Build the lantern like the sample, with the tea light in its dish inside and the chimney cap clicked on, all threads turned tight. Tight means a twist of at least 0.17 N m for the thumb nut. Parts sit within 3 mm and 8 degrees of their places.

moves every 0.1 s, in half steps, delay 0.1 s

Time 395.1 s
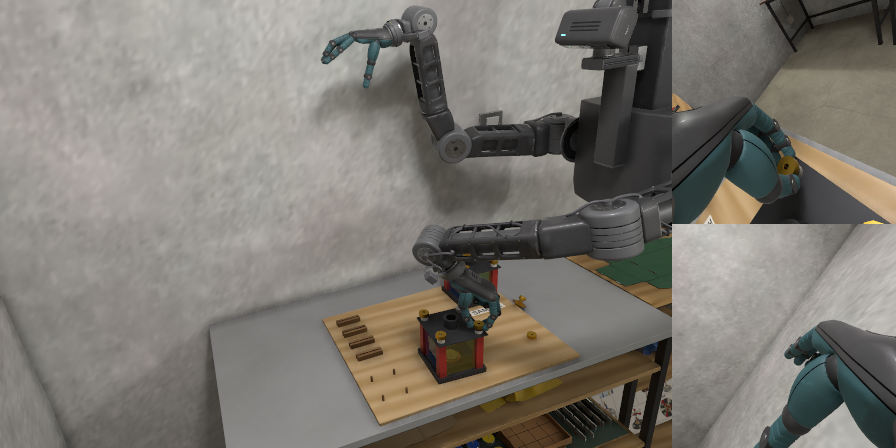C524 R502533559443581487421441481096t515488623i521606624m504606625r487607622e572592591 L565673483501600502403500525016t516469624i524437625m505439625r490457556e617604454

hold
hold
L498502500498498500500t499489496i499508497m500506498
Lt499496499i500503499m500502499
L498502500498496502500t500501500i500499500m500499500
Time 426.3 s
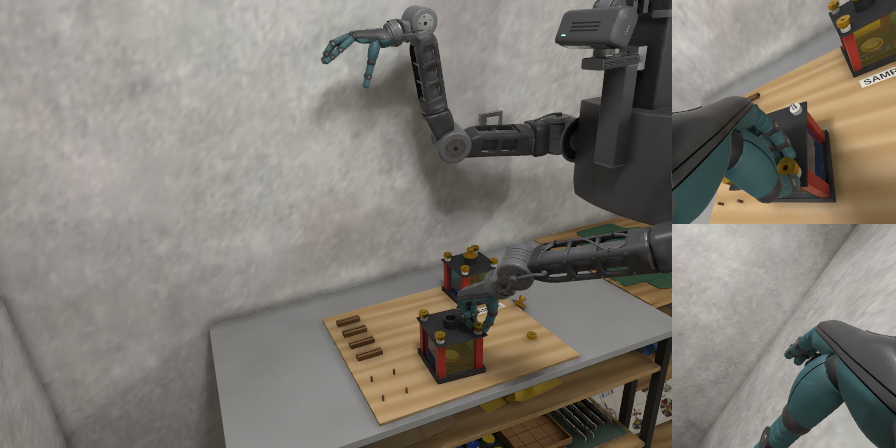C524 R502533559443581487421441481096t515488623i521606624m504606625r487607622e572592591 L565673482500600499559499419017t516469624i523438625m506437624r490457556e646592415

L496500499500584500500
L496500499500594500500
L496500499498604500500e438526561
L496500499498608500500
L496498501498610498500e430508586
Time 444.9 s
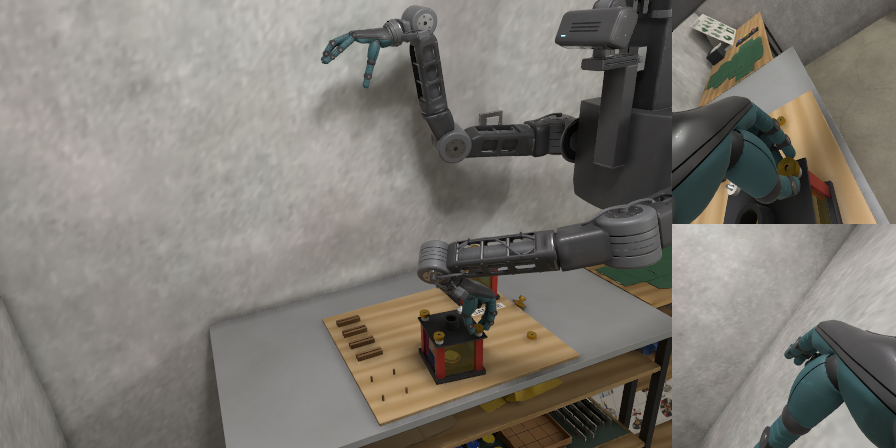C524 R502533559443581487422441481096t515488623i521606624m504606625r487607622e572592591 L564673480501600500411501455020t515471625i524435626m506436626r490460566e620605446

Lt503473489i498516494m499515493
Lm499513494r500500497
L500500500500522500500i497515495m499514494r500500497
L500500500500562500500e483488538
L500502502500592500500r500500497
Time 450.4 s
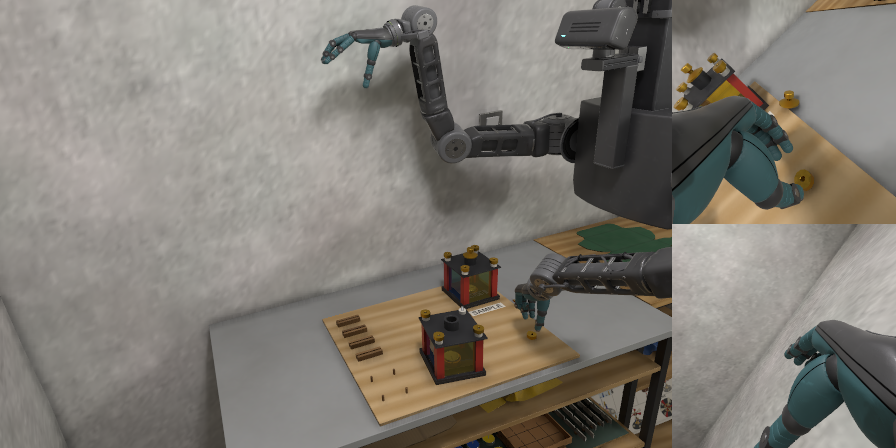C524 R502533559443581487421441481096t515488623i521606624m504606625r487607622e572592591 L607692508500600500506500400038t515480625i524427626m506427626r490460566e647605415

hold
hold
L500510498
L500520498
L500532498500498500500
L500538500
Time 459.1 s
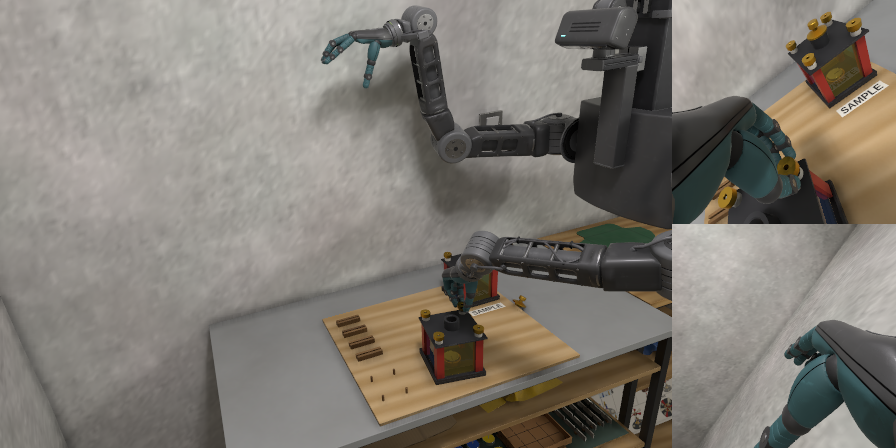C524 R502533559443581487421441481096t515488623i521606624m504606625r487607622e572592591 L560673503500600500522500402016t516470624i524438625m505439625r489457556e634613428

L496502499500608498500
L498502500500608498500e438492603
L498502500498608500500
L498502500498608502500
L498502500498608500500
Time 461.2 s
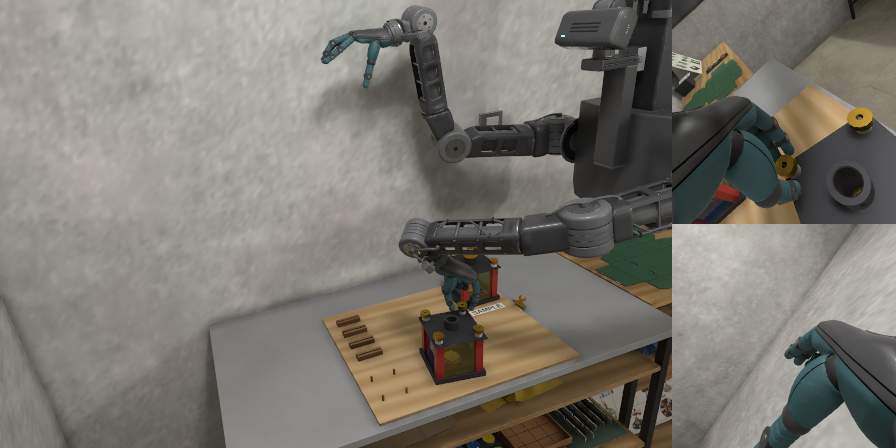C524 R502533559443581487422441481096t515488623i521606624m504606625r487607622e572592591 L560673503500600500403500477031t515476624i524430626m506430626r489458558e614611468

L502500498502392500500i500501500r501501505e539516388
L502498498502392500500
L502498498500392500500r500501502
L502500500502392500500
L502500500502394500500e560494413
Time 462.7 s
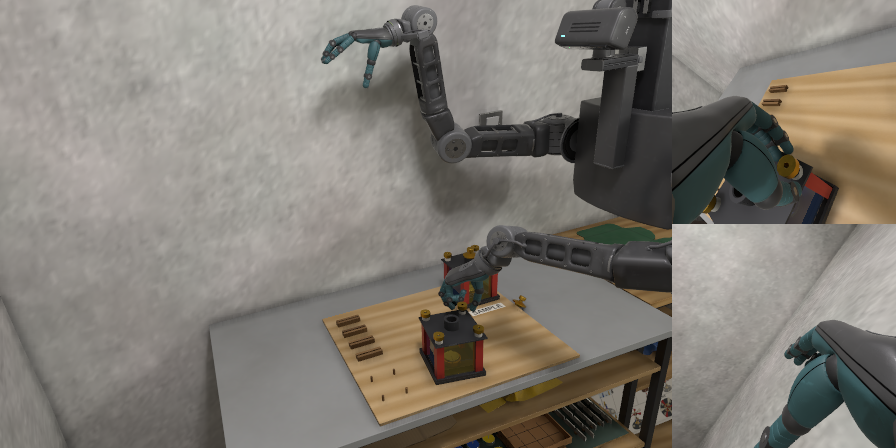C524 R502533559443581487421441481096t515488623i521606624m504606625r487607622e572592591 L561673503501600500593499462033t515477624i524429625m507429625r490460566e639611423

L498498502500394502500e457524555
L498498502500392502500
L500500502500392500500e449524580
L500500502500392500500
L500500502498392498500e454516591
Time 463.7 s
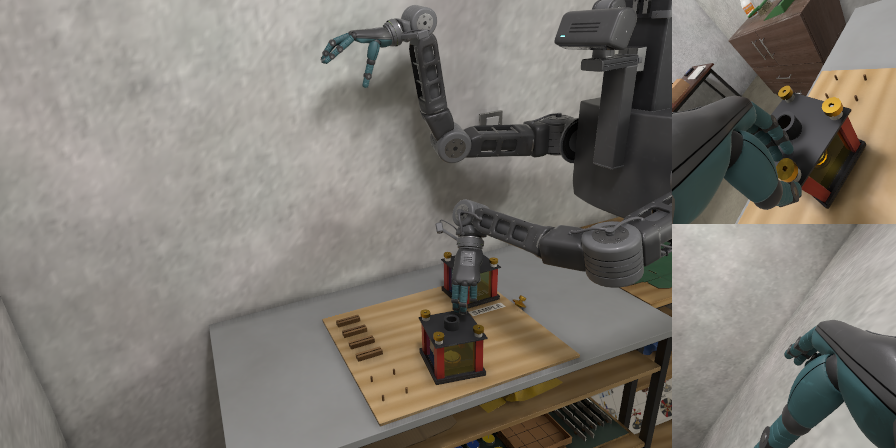C524 R502532559443581487422441481096t515488623i521606624m504606625r487607622e573592591 L560672503500600500530500595033t515477624i524429625m507429625r490460566e620618453

L500500502e498492502
Lt500496500i500504500m500504500e496486501
hold
L500502502t500496500i500504500m500504500
Lt500497500i500504500m500504500
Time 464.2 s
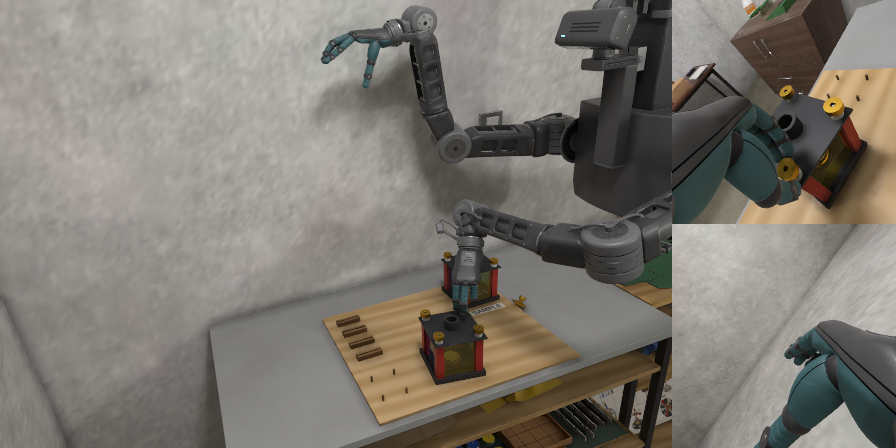C524 R502533559443581487421441481096t515488623i521606624m504606625r487607622e572592591 L560672503500600500530500595027t515474624i524432625m507432625r490460566e619616453

Lt500497500i500504500m500504500
Lt500497500i500504500m500504500
Lt500497500i500504500m500499500
Lt500501500i500502500
Lt500495499i499502499m499503499
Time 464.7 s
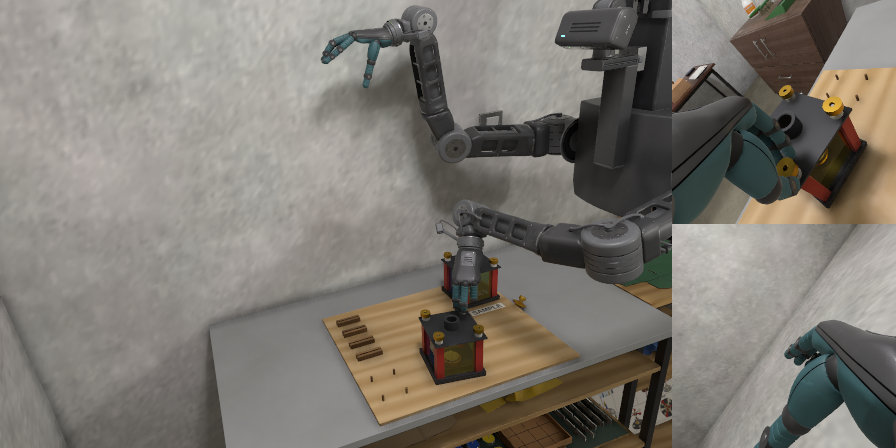C524 R502533559443581487422441481096t515488623i521606624m504606625r487607622e572592591 L560672503500600500530500595021t515471624i524437626m507434625r490460566e619616454

Lt501490497i499505498m499507498r500500497
L500500500500508500500t501493498i499503499m500505499e499490496
L500500500500544500500t501493498i499504499r500500497e504460466
L500500498500582500500t500492498m500504499r500500497
L502500498500602500500t500490497i499506498m500505498
L502500498500606500500t500489497m500505498r500500497
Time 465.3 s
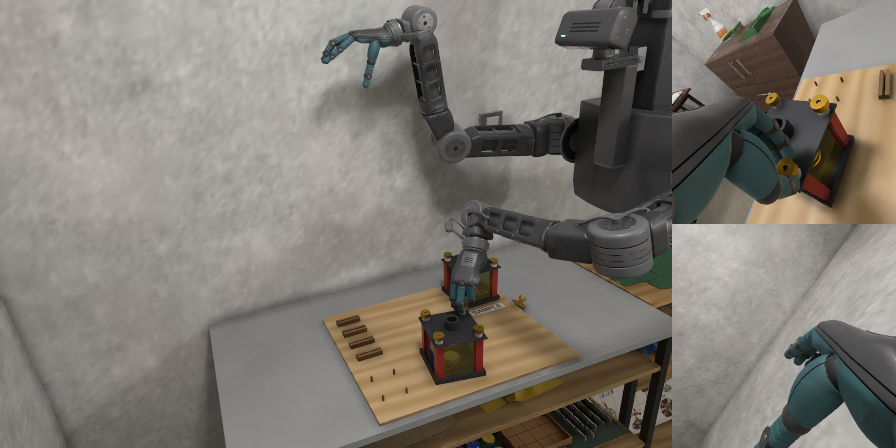C524 R502533559443581487422441481096t515488623i521606624m504606625r487607622e572592591 L560673503500600500557500582018t515470624i524437625m506436625r490460562e621610447

L500500498500608500500t500487496i499506498m500506498r500499497
L500500498500610500500t500486496i499507498e552474422
L500500498500608500500t500485495m500507497r500499498
L499500496500606500500r500499498
L498500498500592500500
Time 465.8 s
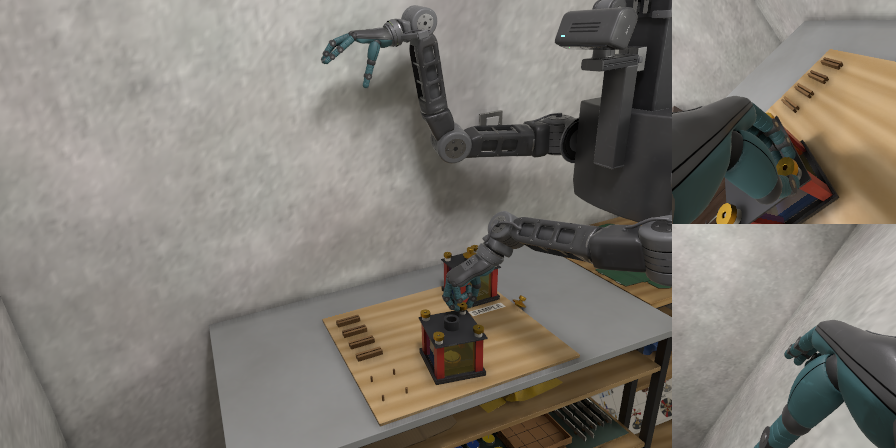C524 R502533559443581487422441481096t515488623i521606624m504606625r487607622e572592591 L561673503500600499600500499017t515469624i524437625m506436625r490459558e633604428

L498500498502578500500e514476484
L498500498502570498500t500486496r500499499
L496500498500566500500
L496500498500564500500
L496500498500564500500
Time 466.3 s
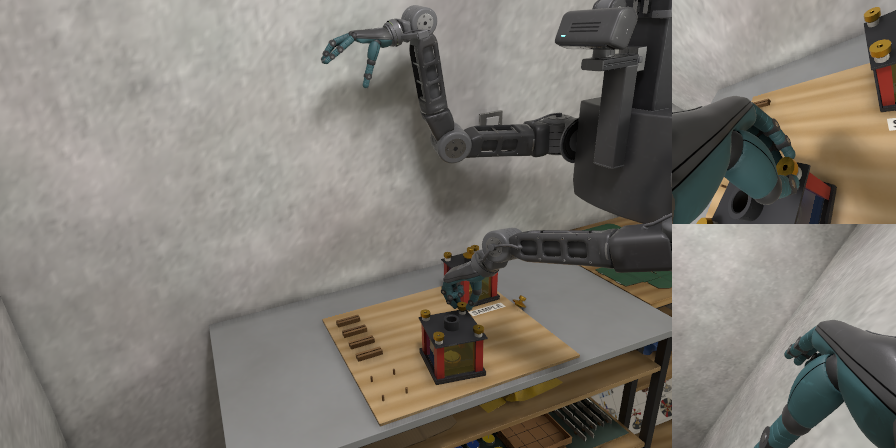C524 R502533559443581487422441481096t515488623i521606624m504606625r487607622e572592591 L561673503500600499574500433017t515469624i524437625m506437625r490457556e637599423

L496500499500570500500e494562513
L496500499500578500500e490590527
L496500499500584500500
L496500499500594500500
L496500499498604500500
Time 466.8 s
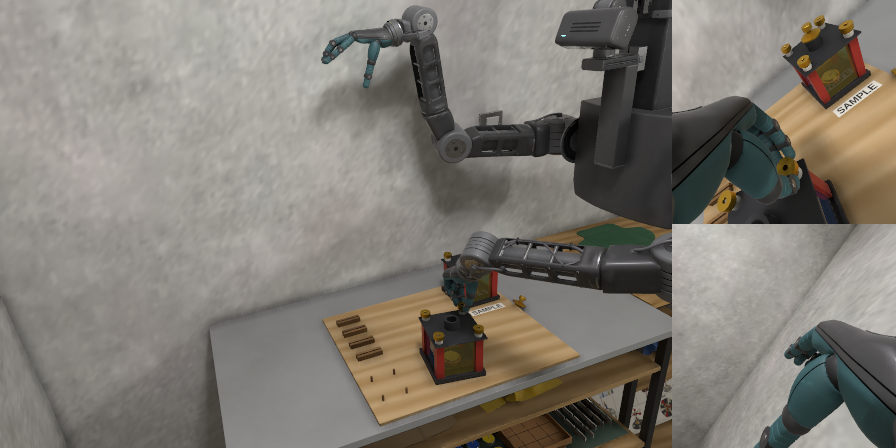C524 R502533559443581487421441481096t515488623i521606624m504606625r487607622e572592591 L561673503499600500518500402017t516469624i524438625m507437624r490457556e634613428

L496500501498608500500
L496500501498610500500e436488605
L496500501498610498500e441472613
L496500501498610500500
L498500502498608500500t498486496
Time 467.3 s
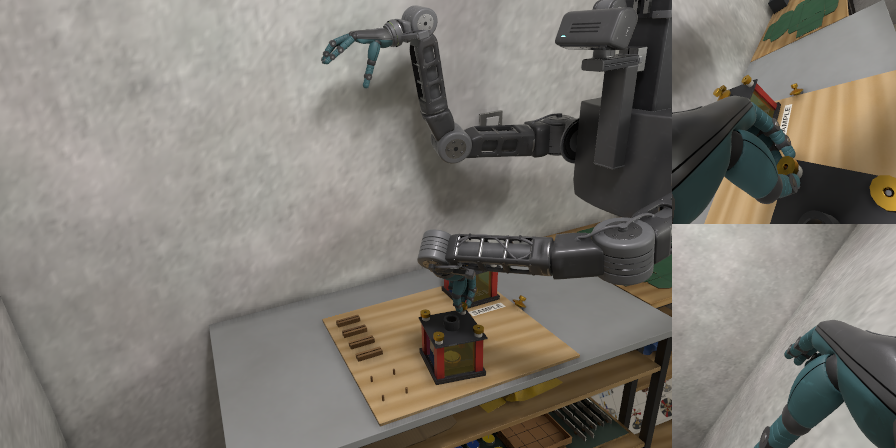C524 R502533559443581487421441481096t515488623i521606624m504606625r487607622e573592591 L560673503499600501430500429017t516469624i524437625m507437624r490457556e619613451

L500500502496608499500
L500498502496610499500
L500498502496602499500t499490497i499506498m500506498
L500500502496564499500t500497499i500502499m500502499
Lt500501500i500499500m500499500
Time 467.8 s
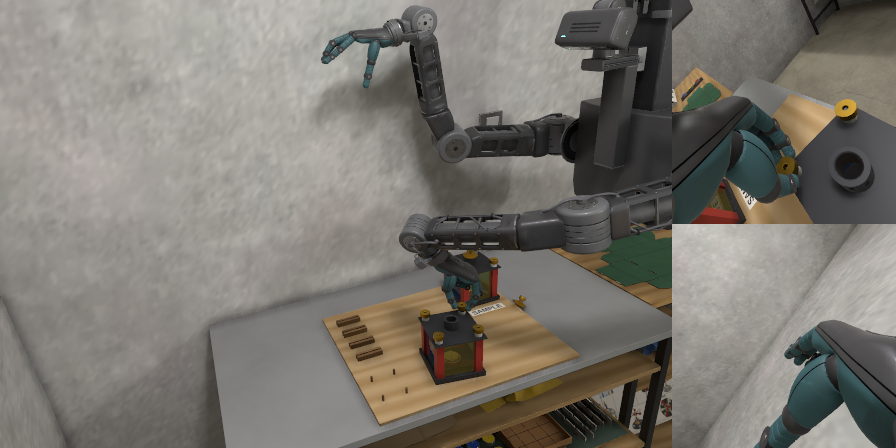C524 R502533559443581487422441481096t515488623i521606624m504606625r487607622e573592591 L560673503499600501401499517017t515468624i524437625m507436625r490457556e613609472

L500500500498502500500t500503500i500497500m500497500
L500500500500490500500t500505500i500495500m500495500
L500500500500454500500t500507500i500494500m500495500r500502504
L500500498500416500500t500505500i500496500m500497500r500503506e507510465
L501500496500398500500r500502508
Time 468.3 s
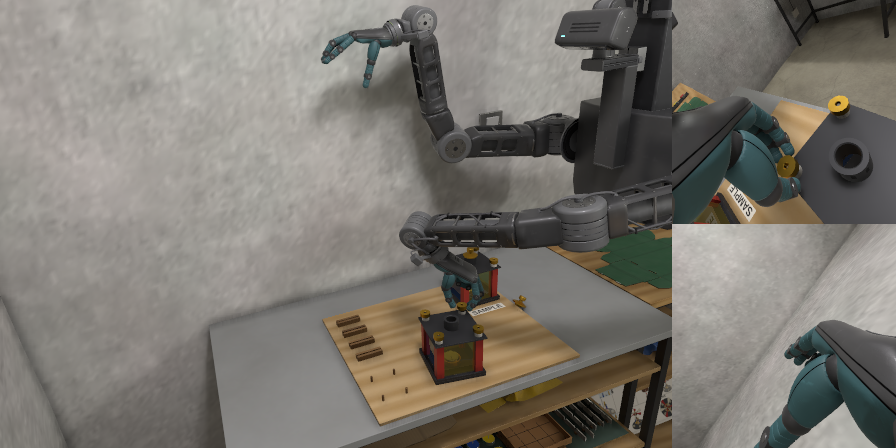C524 R502533559443581487422441481096t515488623i521606624m504606625r487607622e572592591 L560673504499600501401499514028t515474624i524431625m507431625r490458556e613610473

L501500496500394500500
L502500498502392498500r500500504e529520401
L502500500502392500500
L500500498502392500500
L502500498502392500500r500500501e558516395
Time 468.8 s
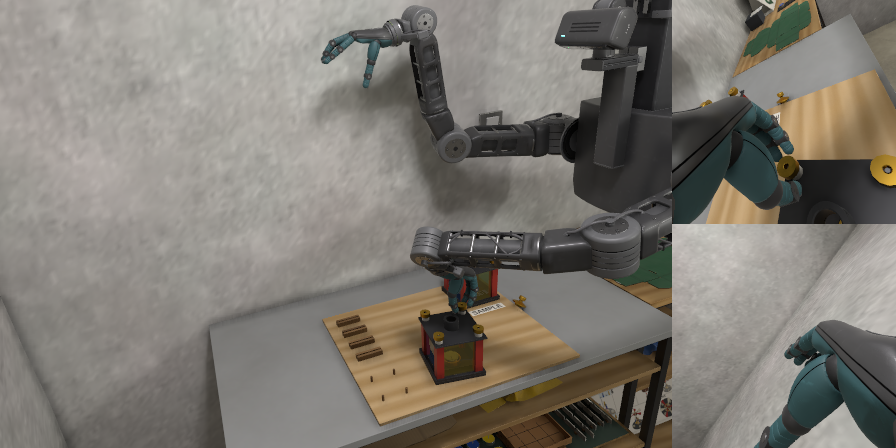C524 R502533559443581487422441481096t515488623i521606624m504606625r487607622e572592591 L560673503499600499431499427032t515476624i524430625m507430625r490460565e619614451

L502500498502394500500
L502500500502396500500e562496413
L502500500502402500500
L502500500502410502500e541476445
L502500500502416502500
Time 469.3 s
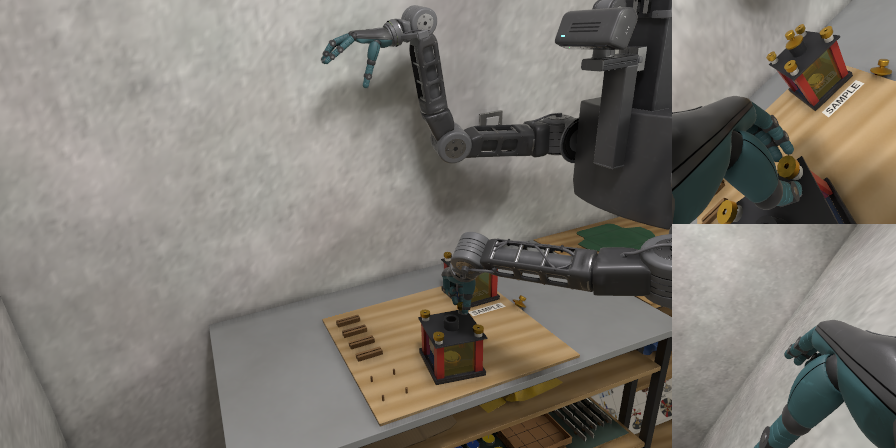C524 R502533559443581487421441481096t515488623i521606624m504606625r487607622e572592591 L560673503500600499519499402032t515476624i524430625m507430625r490460566e634615429

L504500502502422500500
L502500502502424500500e514490484
L502500502502424500500
L502500500502422500500
L500500500500420500500
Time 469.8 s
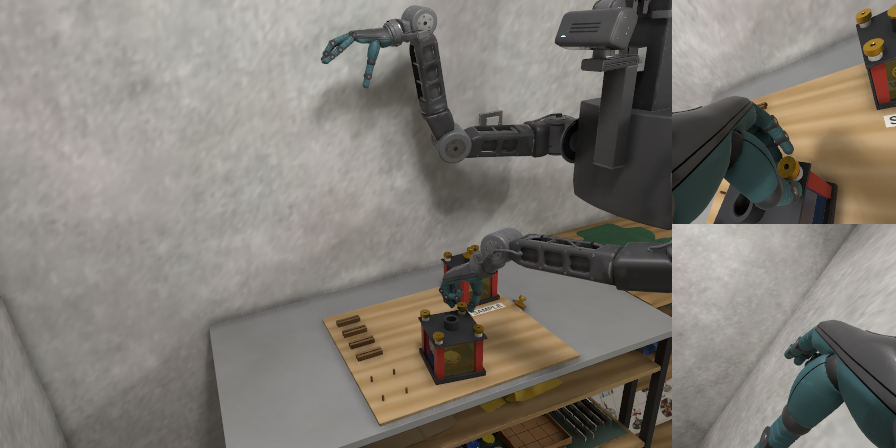C524 R502533559443581487422441481096t515488623i521606624m504606625r487607622e572592591 L560673503500600500579500439032t515476624i524430625m507430625r490460566e639611422

L498500502500410500500
L498500504500400500500
L498498502500394500500e456524557
L500500502500392500500
L498498502500390502500e449524580
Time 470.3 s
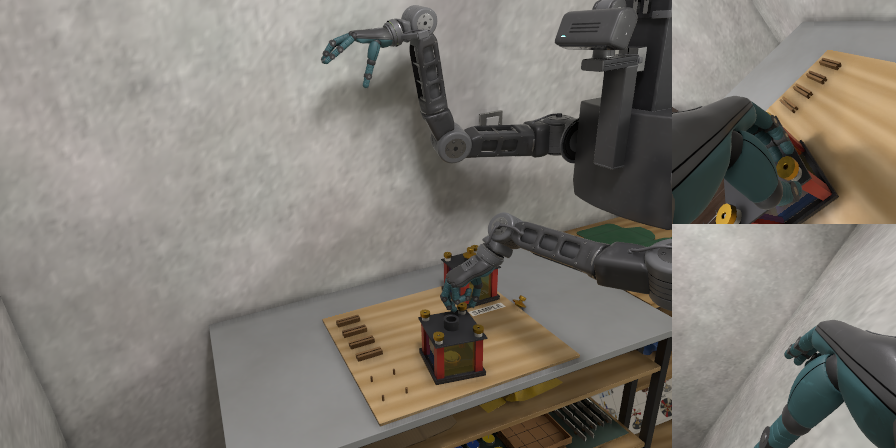C524 R502533559443581487421441481096t515488623i521606624m504606625r487607622e573592591 L561673503500600500599500517032t515476624i524430625m507430625r490460566e634617430

L500500502500392500500
L500500502498392498500e456516591
L502502500498396498500e455486585
L500500500498430500500e469476554
hold
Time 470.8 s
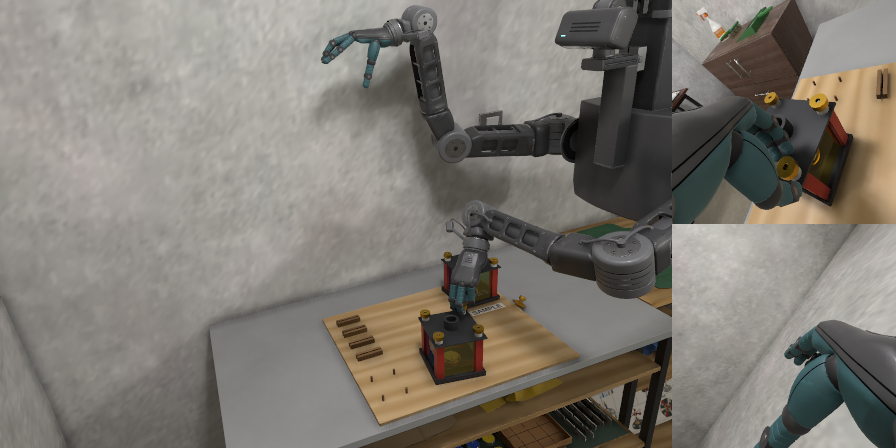C524 R502533559443581487422441481096t515488623i521606624m504606625r487607622e572592591 L560673504499600501542500591032t515476624i524430625m507430625r490460566e622620451

hold
L502500500500500498500
hold
hold
Le496490501
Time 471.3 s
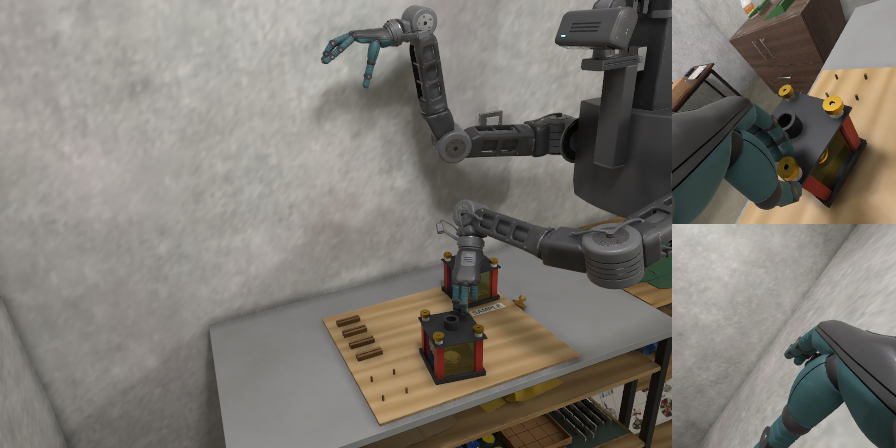C524 R502533559443581487422441481096t515488623i521606624m504606625r487607622e572592591 L560673503500600500530500595032t515476624i524430625m507430625r490460566e620619454

L498502502
Le494482503
hold
hold
hold
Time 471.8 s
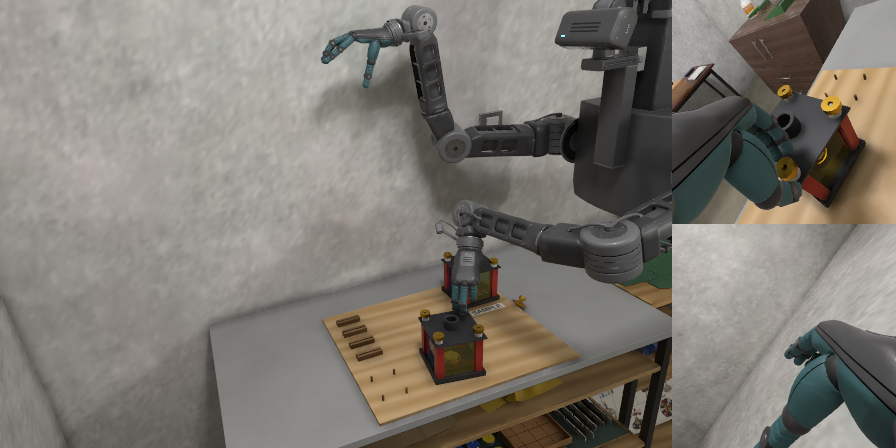C524 R502532559443581487422441481096t515488623i521606624m504606625r487607622e572592591 L560673504500600500530500595032t515476624i524430625m507430625r490460566e619616454

Lt500496500i499504500m500504500
hold
Li500504500m500504500
Lt500497500i500504500m500504500
Li500504500m500504500
Lt500497500i500504500m500499500
Lt500497500i500504500m500499500
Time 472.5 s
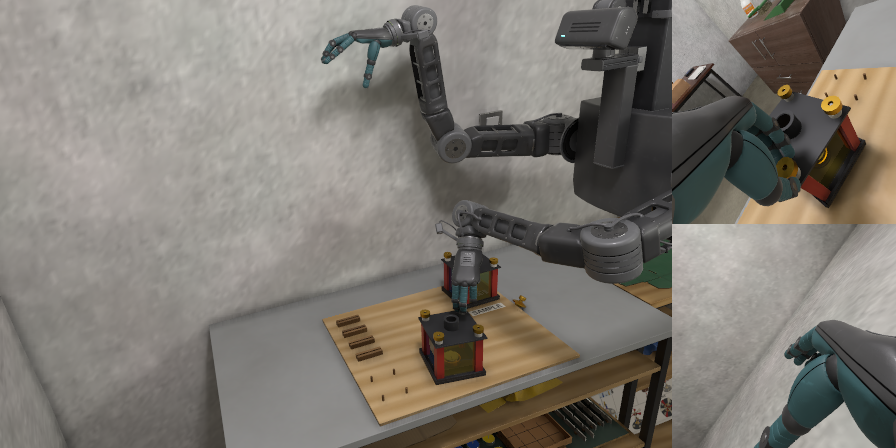C524 R502533559443581487422441481096t515488623i521606624m504606625r487607622e572592591 L560673504500600500530500595022t515472624i524436625m507435625r490460566e619616454

Lt500501500i500499500m500501500
Lt500496499i499502499m499505499r500500499
Lt501490497i499505498m499507498r500500497
hold
Li499506499m500506498r500500497
L500498502500520500500t500491498r500500497e498472488
L500498500500560500500e508448453
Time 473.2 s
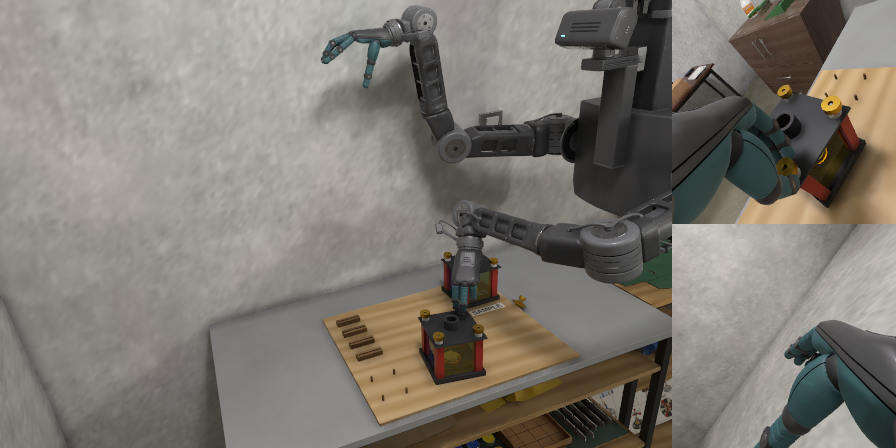C524 R502533559443581487422441481096t515488623i521606624m504606625r487607622e572592591 L560673504500600500532500595018t516469623i524437625m506436625r490460563e619616454

L500500498500592500500r500500497
L502500498500606500500
L502500498500608500500t499488496m500506497r500499497
L502500498500608500500t499487496i499506498m500507497
L500500498500608500500t499485495m500508497r500499498e549476430
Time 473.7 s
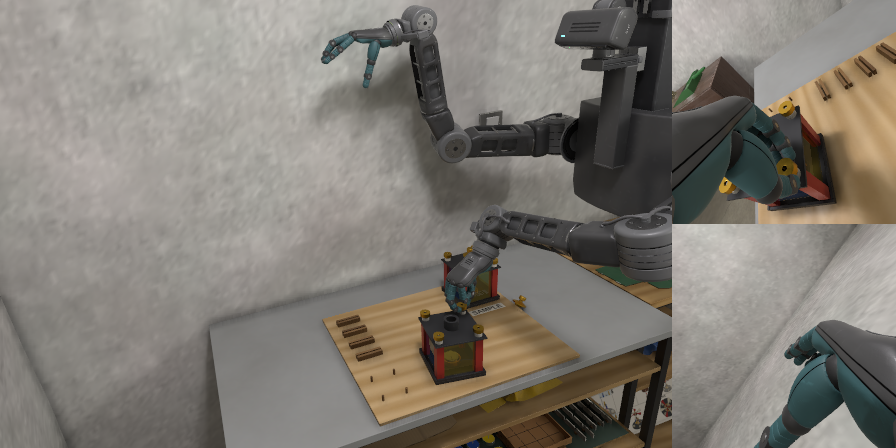C524 R502533559443581487422441481096t515488623i521606624m504606625r487607622e572592591 L560673504500600500592500539017t516469624i523438625m506436625r490459558e626607437

L501500496500608500500r500499498
L499500496500600500500
L499500496500586500500t499486496i499507498r500499499
L497500496500574500500
L497500496500568500500
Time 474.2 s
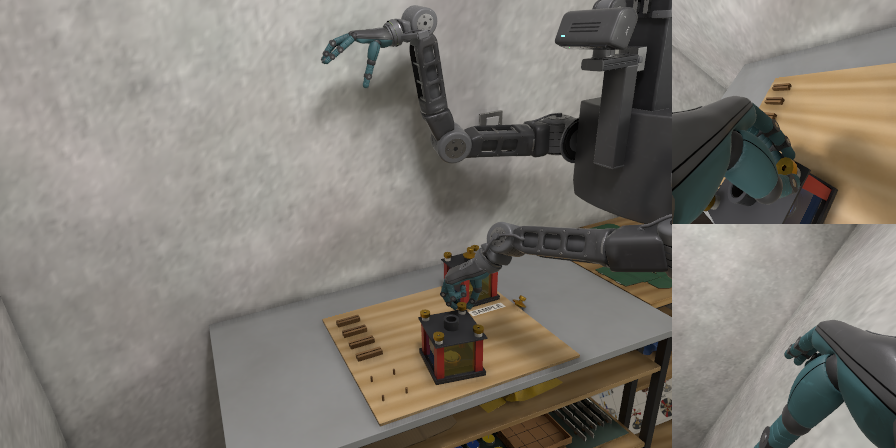C524 R502533559443581487422441481096t515488623i521606624m504606625r487607622e572592591 L561673504500600499589500454017t516469624i523438625m506436625r490458556e636601424

L494500497500566500500
L494500497500564500500
L494498497500564500500
L494498499500570500500t497485495i499506498m500507497r500499500e494572517
L494498499500580500500e486588532
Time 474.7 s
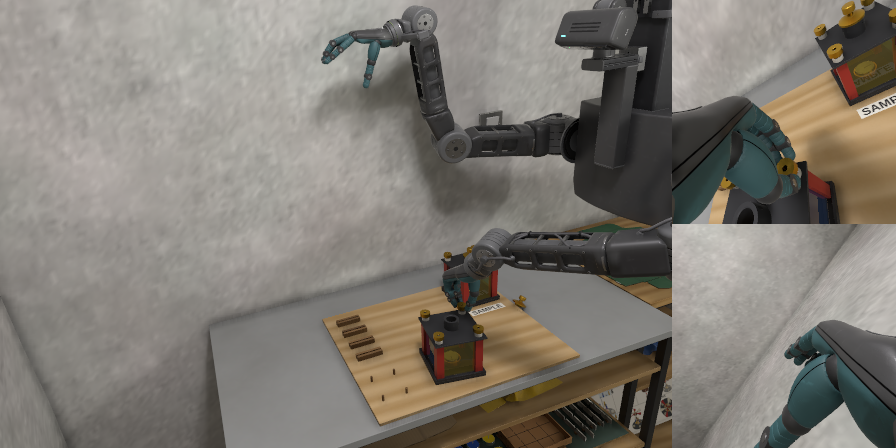C524 R502533559443581487421441481096t515488623i521606624m504606625r487607622e572592591 L561673503499600498547499412017t517470624i523438625m506437625r490458556e636602424

L494500497500588498500
L494500499500598498500
L492500499500606498500
L494500501500608500500e437494597
L496500501500608500500
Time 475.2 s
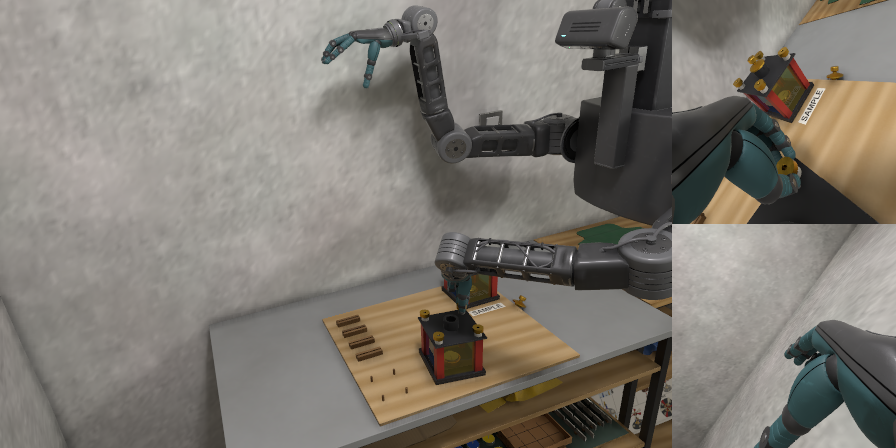C524 R502533559443581487421441481096t515488623i521606624m504606625r487607622e572592591 L560673503499600500464499407017t517469624i524438625m506436625r490457556e627615438

L496498501498608500500t496486496e445476612
L496498503498608498500
L498498504498608500500
L499498504498610500500
L499498504496610499500
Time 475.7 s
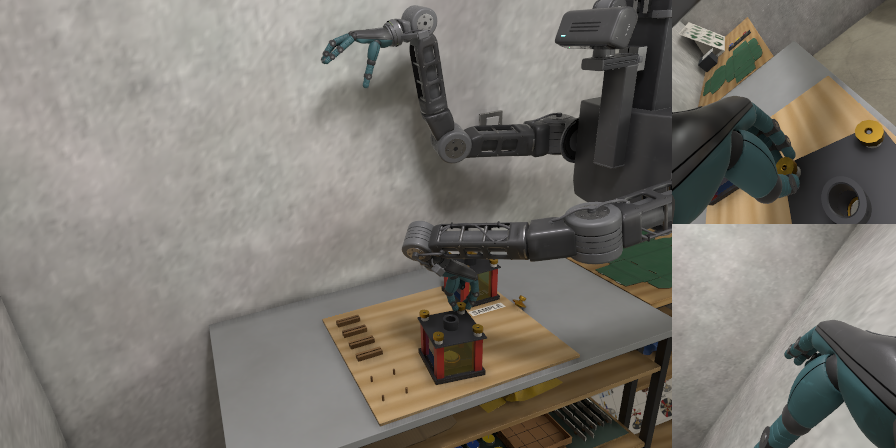C524 R502533559443581487422441481096t515488623i521606624m504606625r487607622e572592591 L560673503498600501403499476017t515469624i524438625m506436625r490457556e615611464

L499498506496588498500t499492498i499504499m500505499
L501498504498546498500t500499500i500501500m500501500
Lt500502500i500498500m500498500
L502500502500498500500t500504500i500496500m500496500
L501500504500476500500t499505500i500493500m500494500r500501502
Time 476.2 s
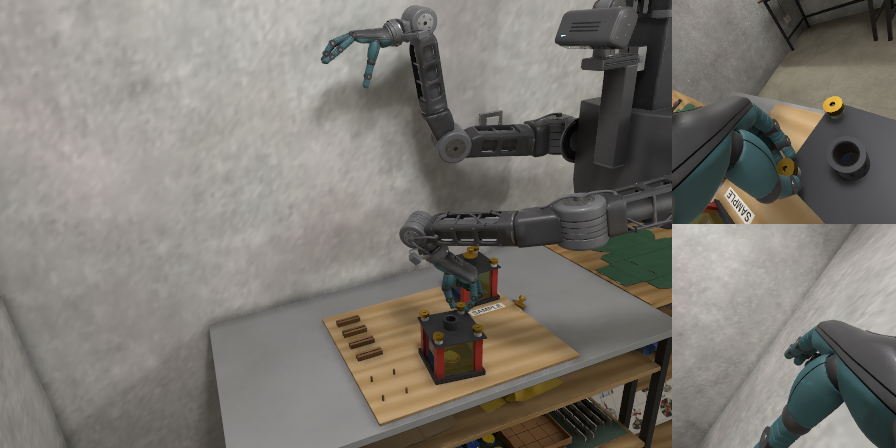C524 R502533559443581487422441481096t515488623i521606624m504606625r487607622e572592591 L560673503499600500403499526021t516471624i524436625m506434625r490457556e613609474

L500500502500438500500t499506500i500493500r500501505e505506480
L501500496500408500500t500504500i500496500m500498500r500501505
L499500496500394500500t500502500r500501505
L501500496502392500500r500501505e524520406
L502500498502394500500r500501504
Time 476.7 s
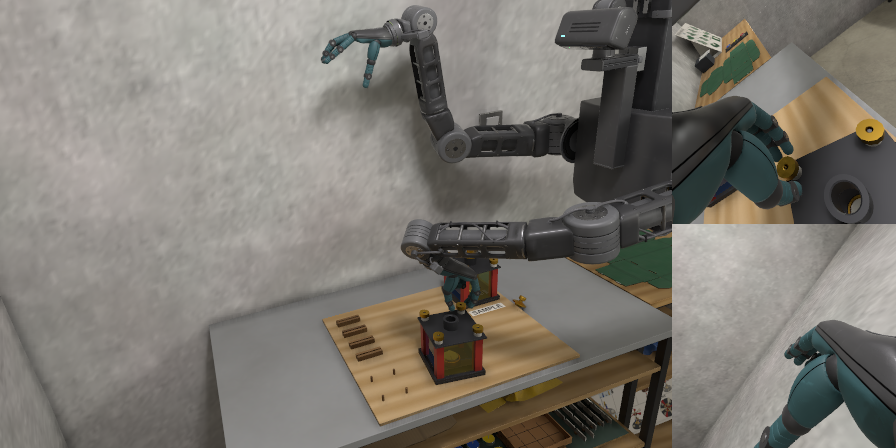C524 R502533559443581487422441481096t515488623i521606624m504606625r487607622e572592591 L559673504499600499409498460032t515477624i524430625m506430626r490458562e615612465

L502500498502394500500r500501503e544516391
L502502500504392501500
L500500498504392501500e558508397
L502500498502394500500
L502500500502398500500
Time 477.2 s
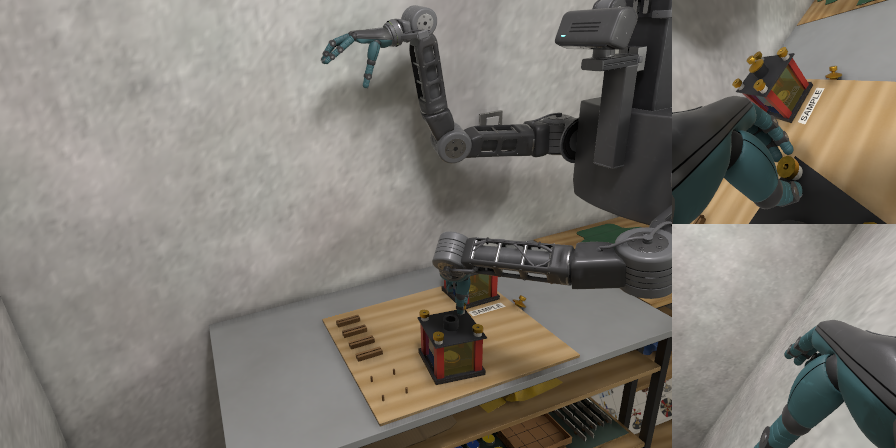C524 R502533559443581487421441481096t515488623i521606624m504606625r487607622e572592591 L560673503499600499481499402032t515477624i524430625m506430626r490460566e626615439

L502500500504406502500e549482436
L502500500502412502500
L502498500502418500500
L502500502502424500500e519488478
L502500502502426500500e518520488
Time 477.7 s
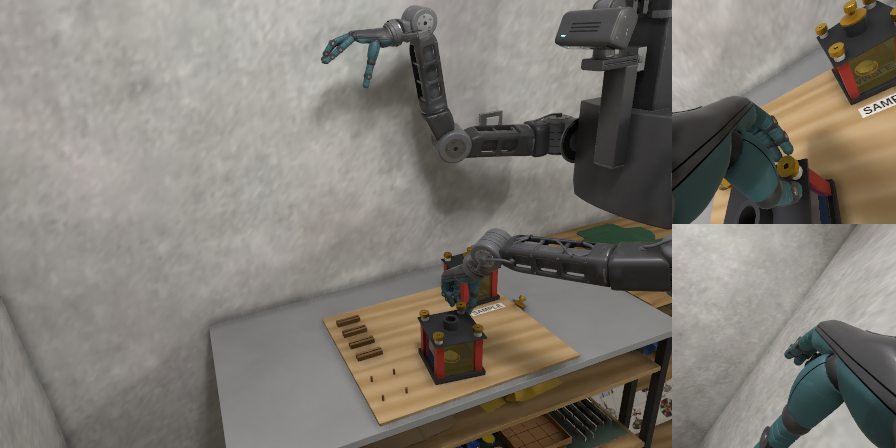C524 R502533559443581487422441481096t515488623i521606624m504606625r487607622e572592591 L560673503499600499558500419032t515477624i524430625m506430626r490460566e637610424

L502500502502424500500
L500500500502422500500
L498498502500416500500
L498500502500406500500
L500500502500398500500
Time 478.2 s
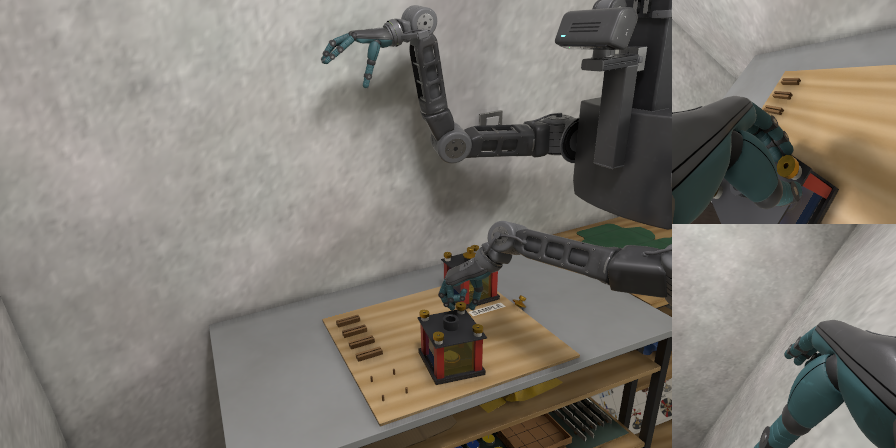C524 R502533559443581487422441481096t515488623i521606624m504606625r487607622e572592591 L560673503500600499597500477032t515477624i524430625m506430626r490460566e639615424

L500500502500394500500e456528563
L498500502500392502500
L498500500500392502500e451526586
L500500500500392500500e454520589
L500502502500392498500e450490588
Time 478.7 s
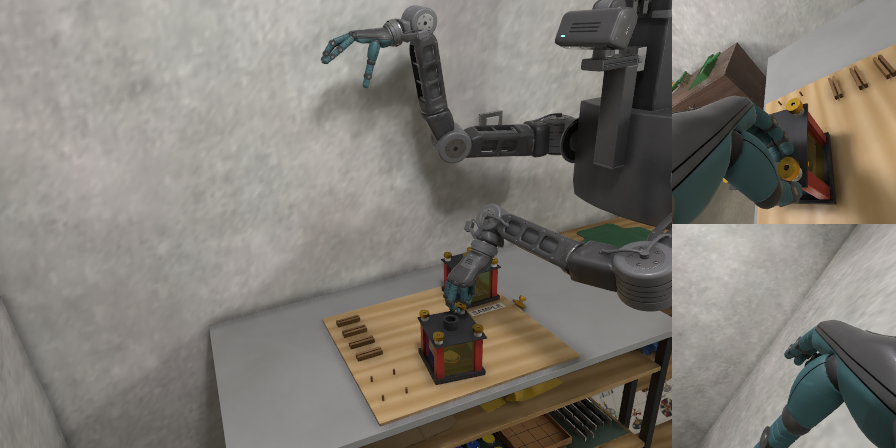C524 R502533559443581487422441481096t515488623i521606624m504606625r487607622e572592591 L560673504499600501575500566032t515477624i524430625m506430626r490460566e628623440

L500502502498408498500e456470573
L500498500498448500500
hold
Le498496502
L500500500
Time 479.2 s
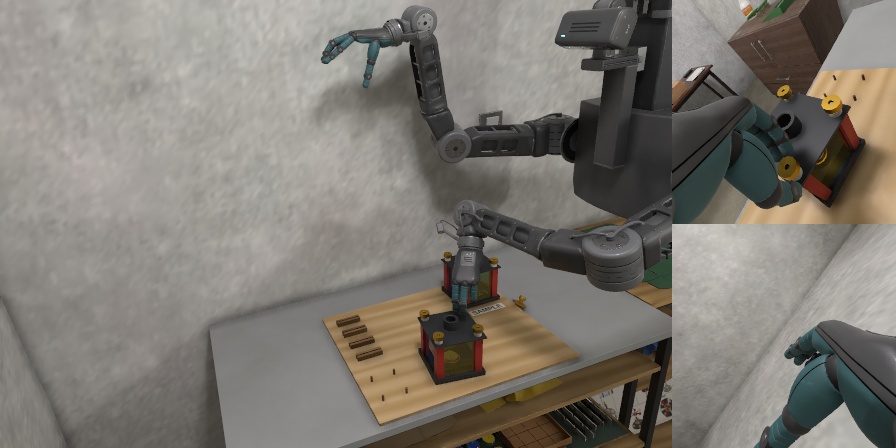C524 R502533559443581487422441481096t515488623i521606624m504606625r487607622e572592591 L560673504499600500532500595032t515477624i524430625m506430626r490460566e620620454

hold
hold
L498500500e496488501
L496500499e494482501
L496500501e494482503
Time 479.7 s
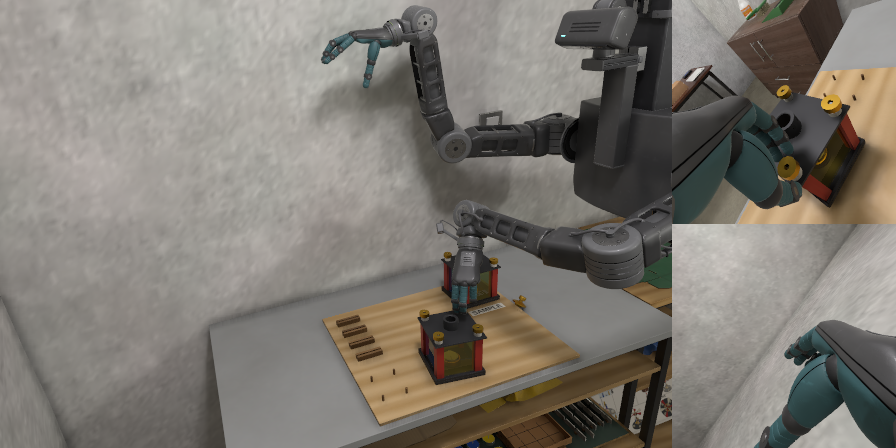C524 R502533559443581487421441481096t515488623i521606624m504606625r487607622e572592591 L560673504499600500532500595032t515477624i524430625m506430626r490460566e620619454

L498500502e496488501
Le498492500
hold
hold
Lt500495500i500505500m500506500
hold
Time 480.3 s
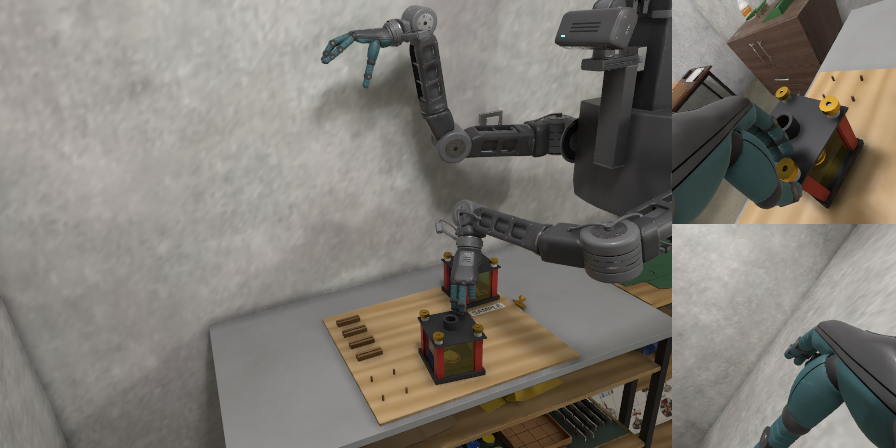C524 R502533559443581487422441481096t515488623i521606624m504606625r487607622e572592591 L559673504499600500532500595032t515477624i524430625m506430626r490460566e619616454

Li500505500m500506500
Lt500496500i500505500m500506500
Lt500496500i500505500m500501499
Lt500496500i500505500m500500499
Lt500501500i500506500
